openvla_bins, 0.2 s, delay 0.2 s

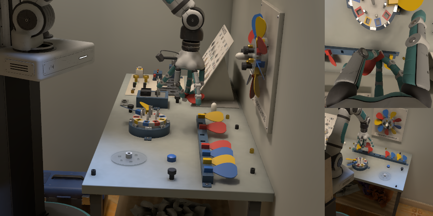R 79 -50 1720, -8 94 32, 76 -15 63, 13, tips 0 -13 147, 100 -33 140, 8 12 146, -8 13 146, -90 -29 145. Camera 614, 3 -95 -31

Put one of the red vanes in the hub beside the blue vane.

108 128 126 127 193 145 0 128 128 128 128 128 128 128 128 128 127 128 128 128 128 128
